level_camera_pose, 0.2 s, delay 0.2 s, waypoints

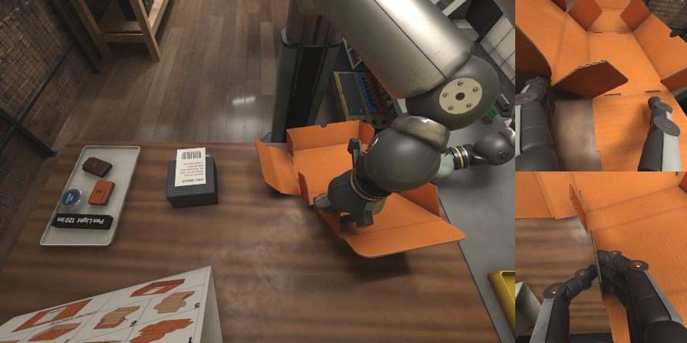R 170 462 191, -1 99 14, 100 1 0, 0, tips 0 -12 143, 23 1 146, 0 2 146, -23 3 146. L 380 581 346, -86 50 0, -1 -1 100, 126, tips 0 79 142, 23 -77 145, 0 -78 144, -23 -78 145. Base. Camera 612, 1 86 52, 100 -2 0
R542616298499599514600501500000t500500500i500500500m500500500r500500500 L595645337414550500499499600126t500500500i500500500m500500500r500500500 B500500500

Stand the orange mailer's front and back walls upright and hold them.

R542610306500599487600500499000t500525484i500485492m500485492r500486492 L595645337414551500499499600126i500499499r500499500 B500501500
